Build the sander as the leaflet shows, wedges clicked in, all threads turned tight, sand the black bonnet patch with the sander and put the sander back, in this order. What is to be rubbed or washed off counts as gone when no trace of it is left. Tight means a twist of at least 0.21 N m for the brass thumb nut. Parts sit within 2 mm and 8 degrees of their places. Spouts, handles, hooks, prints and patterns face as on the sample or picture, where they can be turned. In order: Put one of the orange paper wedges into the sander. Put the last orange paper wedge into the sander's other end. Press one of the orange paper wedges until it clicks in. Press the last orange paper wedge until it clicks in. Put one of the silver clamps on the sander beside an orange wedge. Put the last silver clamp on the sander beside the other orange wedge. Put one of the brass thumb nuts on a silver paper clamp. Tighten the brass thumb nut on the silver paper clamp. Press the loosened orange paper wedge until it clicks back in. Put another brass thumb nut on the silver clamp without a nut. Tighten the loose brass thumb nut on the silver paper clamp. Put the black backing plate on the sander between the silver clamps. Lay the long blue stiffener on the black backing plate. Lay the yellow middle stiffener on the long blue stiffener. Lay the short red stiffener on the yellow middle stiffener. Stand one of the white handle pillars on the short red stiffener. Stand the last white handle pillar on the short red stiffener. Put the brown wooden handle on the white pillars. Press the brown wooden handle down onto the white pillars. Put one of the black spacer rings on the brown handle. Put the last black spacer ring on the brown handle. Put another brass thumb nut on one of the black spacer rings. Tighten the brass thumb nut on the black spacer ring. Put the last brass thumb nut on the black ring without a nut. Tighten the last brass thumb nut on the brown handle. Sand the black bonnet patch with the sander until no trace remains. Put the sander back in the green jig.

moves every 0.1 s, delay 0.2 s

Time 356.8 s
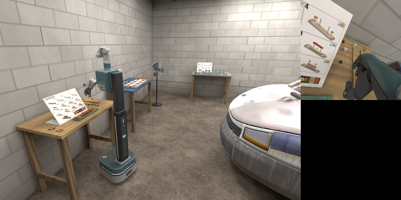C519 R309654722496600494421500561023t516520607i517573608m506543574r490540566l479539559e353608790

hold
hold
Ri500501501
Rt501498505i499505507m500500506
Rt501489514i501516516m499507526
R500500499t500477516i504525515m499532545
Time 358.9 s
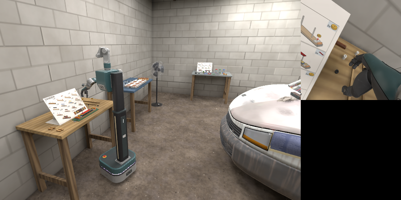C519 R293658736496600494410499544057t515513625i523586625m506584625r490540566l479539559e362603798

R456510532503484500500t500499500i500499500m500499500e498494500
R456510532502483500500t500505499i500497500m500498500r500500499l500500499e494495497
R455509532502483500500t500502500i500496500m500497500r500500501l500500501e489497493
R455510533502483500500t500502500i500497500m500498500r499500500l500500501e484498489
R455510532501483500500t500499500i500499500m500499500r500500501e478500484
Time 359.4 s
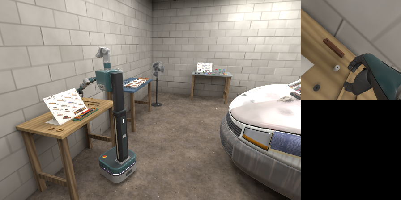C519 R271663753499600498401500516036t515522624i523574626m506573625r490540566l479539559e362599799

R457512531501484500500t500501500i500499500m500499500
R461516527500485501500t500506499i500496499m500497499r500500499l500500499
R470521521500487501500t500501500i500499500m500499500r500500499
R483523511500491501500i500499500
R494519503500495501500
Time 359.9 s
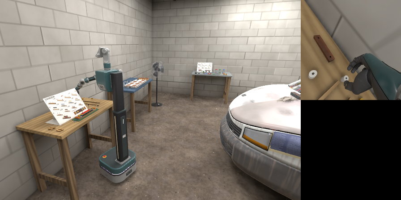C519 R250669770501600500401501488028t515526624i523569625m506569625r490540566l479539560e352601791

Rr500500501l500500501
R501503498
hold
hold
hold
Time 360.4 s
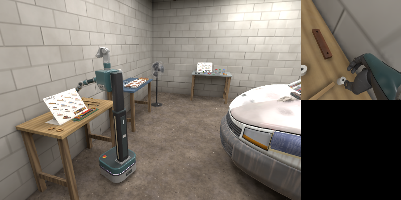C519 R246677774500600500402500479028t515525624i523568625m506568625r490540566l478539560e349608786

hold
R501499498
R501498497
hold
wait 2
R505506500
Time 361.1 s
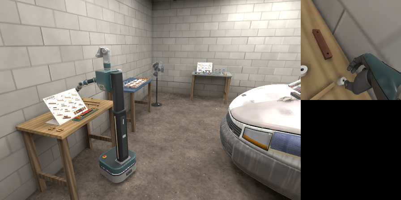C519 R246677773500600500402500480028t515525624i523568625m506568625r490540566l478539560e349608786

R509512501
R509515501
R504513500
R501512498
R500510497
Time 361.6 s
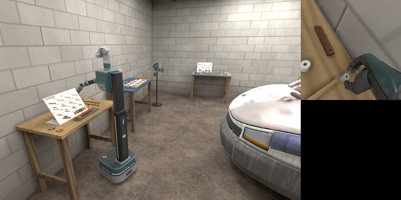C519 R248681774500600500402500480028t515525624i523568625m506568625r490540566l478539560e350610787

R501506498
hold
hold
hold
Rt500502500i500498500m500497500
Rt500505500i500495500m500495500
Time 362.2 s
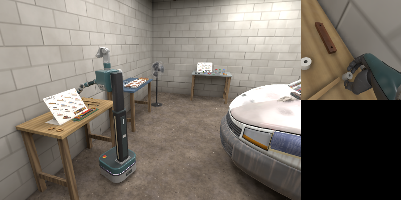C519 R248685774500600500402500480028t515525624i523568625m506568625r490540566l478539560e350613785

Rm500495500
Rt500504500i500495500m500495500
Rt500504500i500495500m500495500
Rt500501500i500497500m500495500
Rt500499500i500501500m500495500
Rt500502500i500498500m500499500
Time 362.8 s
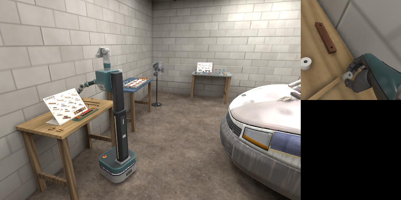C519 R248685774500600500402500480016t515530624i524562626m506561625r490540566l478539560e350613785

Rt501510498i499495499m500498499r500500499l501500499
Rt501515496i499492498m500496498r500500497l501500497
hold
Rt501514496i499491497m500494497r500500497l501500497
Rr500500497
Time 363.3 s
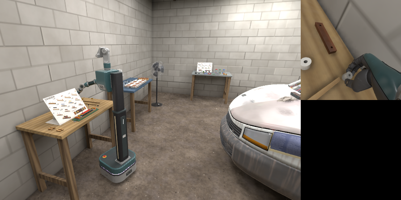C519 R248685774500600500402500480013t515531625i524561626m506559626r490540565l479539559e350613785

Rt502514496r500500497l501500498
Rr500500497l500500498
Rt502515495r500500497l500500498
R501493498501498500500i498491497m499494497l500500498
R501482498501496500500t503516495r500501498l500501498
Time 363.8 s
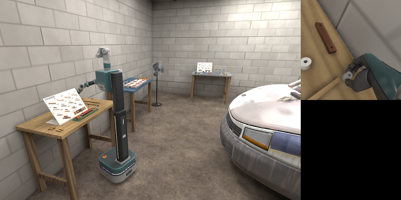C519 R248685774500600500402500480013t514532624i524561626m506558625r490540561l479539555e350613785

R503469497500492500500m500493497l500501498e502485508
R508461492500486500500i498490497r500501498e504483511
R516461484500481500500t502517495r499501499l500501499e509484514
R525469475500479500500e515489516
R533478469500479500500t502518494i498489496m499493497r500501499l500501499e516495516
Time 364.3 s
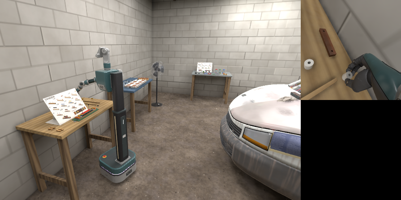C519 R249675773500600500405500469012t515532624i524561626m506558625r491541557l479540552e351607789

R536483466500479500500r500502499e518497515
R537485466500479500500e516497513
R538486467499479500500e514497511
R539487469499478499500
R541487471500479499500
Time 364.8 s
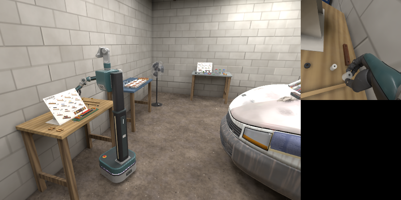C519 R264663759499600501422500438012t515532624i524561626m506558625r490543556l478542551e360603797

R543488473500479499500
R544488476500479500500
R545489479499479500500e515497509
R547490481499479499500
R547490482500479499500
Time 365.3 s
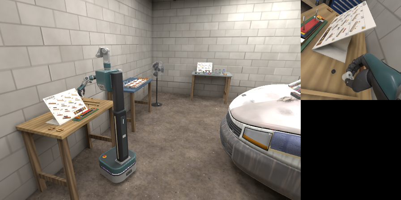C519 R285657745499600501449500414012t515532624i524561626m506558625r490543556l478542551e368602802

R548490483500479499500
R547491483500479499500
R547491482500479499500e511497505
R544491477500479500500e506497503
R541491471500479500500e499498500
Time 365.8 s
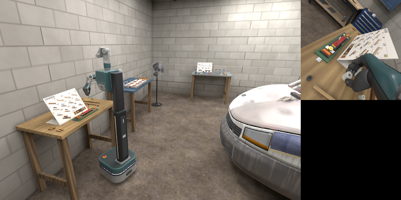C519 R308652737500600500483500401012t515532624i524561626m506558625r490543556l478542551e376601806

R533493463500479499500e485500494
R523494456500479499500e471501487
R513496452500479499500e459502479
R504497449500479499500e452502472
R497499449500479499500
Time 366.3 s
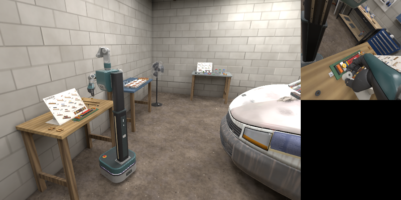C519 R326648722499600500520501402012t515532624i524561626m506558625r490543556l478542551e372600805

R493499449500479500500
R492501450499479500500
R492502452499480500500
R493507461499484500500
R496514476500490501500e483505475
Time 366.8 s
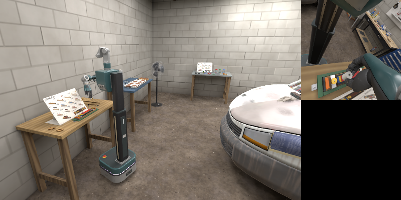C519 R325648697500600501554500416012t515532624i524561626m506558625r490543556l478542551e347602786

R499515490500495501500
hold
R501502500
R501500500500500500500
hold
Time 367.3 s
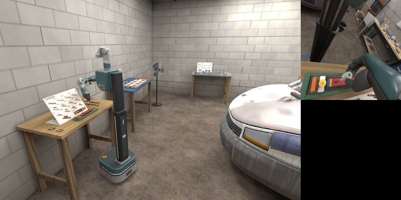C519 R323653686500600500567500426012t515532624i524561626m506558625r490543556l478542551e339604775

R500501499
R499506499
R497512498
R497513498
R498510498
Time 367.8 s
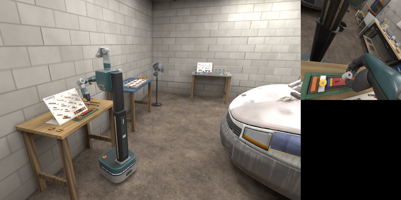C519 R323654686500600500567500426012t515532624i524561626m506558625r490543556l478542551e339605774

R500508498
R501507499
R501505499
hold
hold
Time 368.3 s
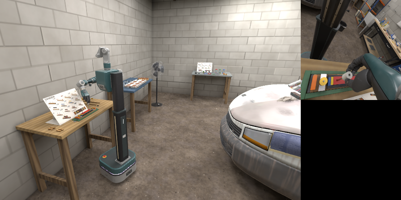C519 R322659686500600500567500426012t515532624i524561626m506558625r490543556l478542551e339608773

hold
hold
hold
R501500500
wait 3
R500508500
R501518499t503518494i498488496m500494498
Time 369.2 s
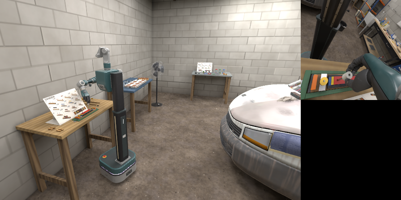C519 R322659686500600500567500426012t515532624i524561626m506558625r490543556l478542551e339608774

R501526499
R501529499e503512498
R501528500
R501524500
R501517500
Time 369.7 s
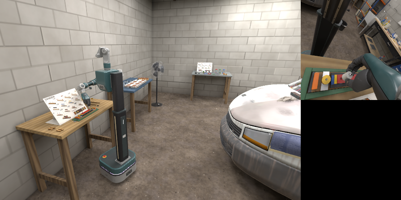C519 R322670686500600500567500426012t514532624i524561626m506558625r490543556l478542551e340613773

R501511500
R501506500
hold
hold
Rt503513496i498491497m500495498
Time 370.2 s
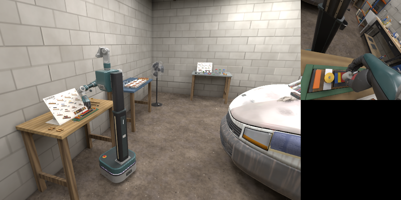C519 R322676686500600500568500426012t514532624i524561626m506558626r490543556l478542551e341617772

Rt501505499i499497499m500498499
Rt500499500i500501500m500501500
Rt500499500i500501500m500501500
Rt500499500i500502500m500502500
Rt500498500i500502500m500502500
Rt500495500i500506500m500507500r500499501l500499501
Rt501494500m500510500r500497503
Rt501497500m500506500r500498506l500499504
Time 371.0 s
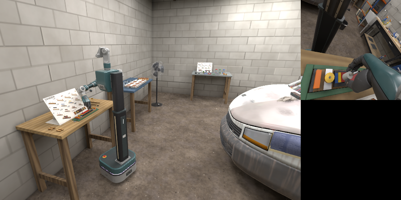C519 R322676686500600500567500426018t514530625i524563626m506561626r490543556l478542551e341617772

hold
Rr500500503l501499506
Rr500500502l501499504
R501498499r500500502l501499504
R501488499r500500502
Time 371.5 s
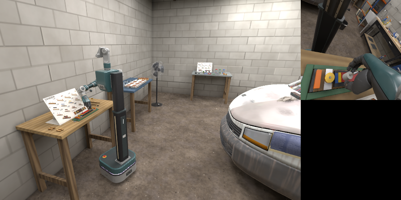C519 R322676686500600500567500426029t515525625i524569626m506569626r490540562l478540556e341617772

R500475499r500500502
R500460500r500500502
R501453503500501500500e496475508
R504458516500504500500e506476521
R508471533500509500500e520481535
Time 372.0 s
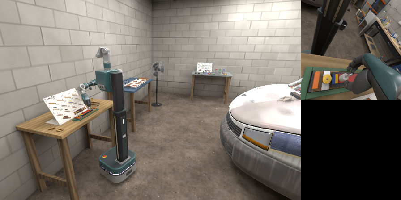C519 R322667686500600500567500426029t515525625i524569626m506569626r490540565l479539560e340613773

R511486548500513499500
R512495555500515500500
R510500556500515500500
R505501555501515500500
R494502553501515499500e542494529
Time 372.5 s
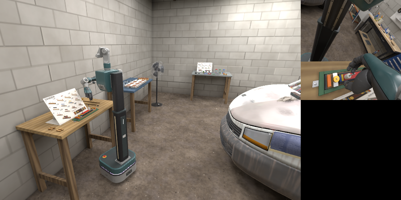C519 R325654704500600500555500416029t515525625i524569626m506569626r490540566l479539560e352605790

R482504550501515499500e532494520
R467506543500515500500e518498510
R457507534500515500500e503502501
R450507525500515500500e489501494
R447507519501515500500
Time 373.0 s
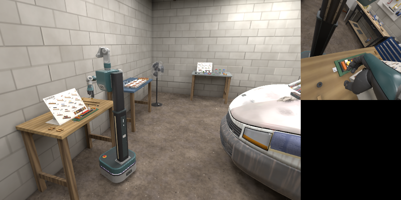C519 R321656730500600500531500405029t515525625i524569626m506569626r490540566l479539560e371603804

R445507516501515500500
R445508515501516500500
R445508514500516500500e474502482
R445509514500515501500e472501479
R445512510501515501500
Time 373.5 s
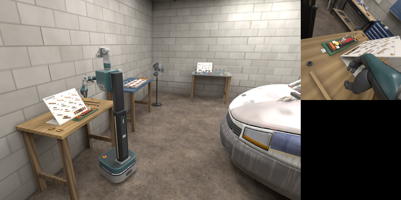C519 R294660741501600500505500400029t515525625i524569626m506569626r490540566l479539560e363605798

R446517505501515501500
R452525499501515501500
R461530496501514501500
R477530496501510501500
R490525497501506501500
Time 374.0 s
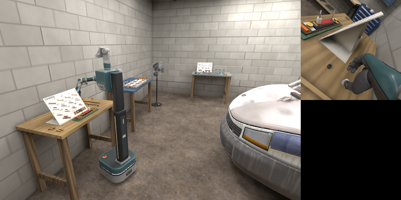C519 R268667747501600499479500402029t515525625i524569626m506569626r490540566l479539560e348607785

R498515498
hold
hold
R501499498500500500500
hold
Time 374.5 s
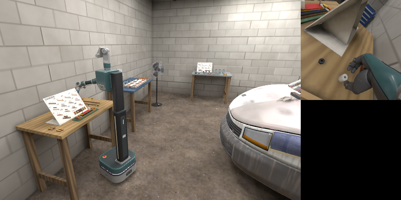C519 R261677746500600500469500405029t515525625i524569626m506569626r490540566l479539560e345613779

hold
R500507498
R500513498
R500516497
R500513498
R500511498e496503493
R500509499e497502494
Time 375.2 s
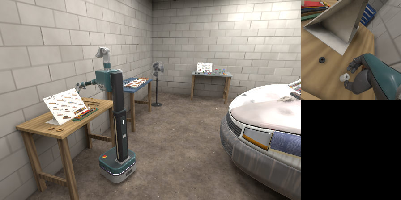C519 R261681746500600500469500405029t515525625i524569626m506569626r490540566l479539560e344615777

R501505499e498501496
R501502499e499502497
R501500499e499500498
hold
hold
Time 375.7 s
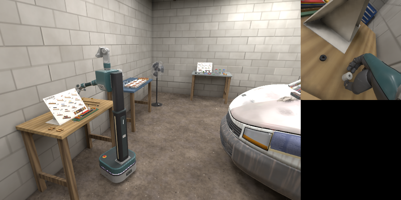C519 R261685746500600500469500405029t515525625i524569626m506569626r490540566l479539560e343616775

Rt500506500i500493500m500494500
hold
Rt500505500i500492500m500494500
Rt500505500i500492500m500494500
Rt500500499i500497499m500494500
